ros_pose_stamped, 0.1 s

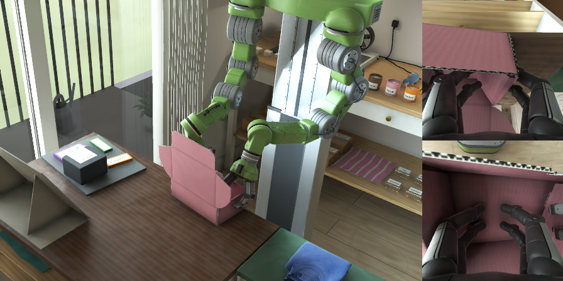R 506 -45 901, 1 18 -98, 0 98 18, 25, tips 18 -20 146, 18 21 147, -18 21 147, -18 -21 147. L 508 94 927, 49 -1 -87, 2 100 0, 41, tips 18 28 147, 18 -29 146, -18 -28 146, -18 28 146. Base. Camera 1646 827 1968, -69 -51 -51, -62 79 5
right_pose: {position: {x: 0.5055, y: -0.0450, z: 0.9009}, orientation: {x: 0.002, y: 0.996, z: 0.092, w: 0.004}}
right_gripper: {position: 0.0248}
right_thumb: {thumb_x: 0.0182, thumb_y: -0.0200, thumb_z: 0.1461}
right_index: {index_x: 0.0184, index_y: 0.0208, index_z: 0.1468}
right_middle: {middle_x: -0.0184, middle_y: 0.0210, middle_z: 0.1468}
right_ring: {ring_x: -0.0184, ring_y: -0.0206, ring_z: 0.1465}
left_pose: {position: {x: 0.5077, y: 0.0944, z: 0.9266}, orientation: {x: 0.010, y: 0.967, z: -0.004, w: 0.255}}
left_gripper: {position: 0.0413}
left_thumb: {thumb_x: 0.0178, thumb_y: 0.0279, thumb_z: 0.1467}
left_index: {index_x: 0.0184, index_y: -0.0294, index_z: 0.1465}
left_middle: {middle_x: -0.0184, middle_y: -0.0278, middle_z: 0.1463}
left_ring: {ring_x: -0.0184, ring_y: 0.0279, ring_z: 0.1462}
base: {forward: 0.0000, left: 0.0000, turn_left: 0.000}

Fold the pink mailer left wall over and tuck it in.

right_pose: {position: {x: 0.5020, y: -0.0447, z: 0.8918}, orientation: {x: 0.002, y: 0.995, z: 0.096, w: 0.000}}
right_gripper: {position: 0.0325}
right_thumb: {thumb_x: 0.0192, thumb_y: -0.0280, thumb_z: 0.1491}
right_index: {index_x: 0.0184, index_y: 0.0209, index_z: 0.1469}
right_middle: {middle_x: -0.0184, middle_y: 0.0206, middle_z: 0.1469}
right_ring: {ring_x: -0.0184, ring_y: -0.0216, ring_z: 0.1475}
left_pose: {position: {x: 0.5086, y: 0.0993, z: 0.9183}, orientation: {x: 0.010, y: 0.943, z: -0.004, w: 0.332}}
left_gripper: {position: 0.0382}
left_thumb: {thumb_x: 0.0177, thumb_y: 0.0269, thumb_z: 0.1465}
left_index: {index_x: 0.0184, index_y: -0.0274, index_z: 0.1475}
left_middle: {middle_x: -0.0184, middle_y: -0.0275, middle_z: 0.1460}
base: {forward: 0.0001, left: 0.0000, turn_left: 0.000}
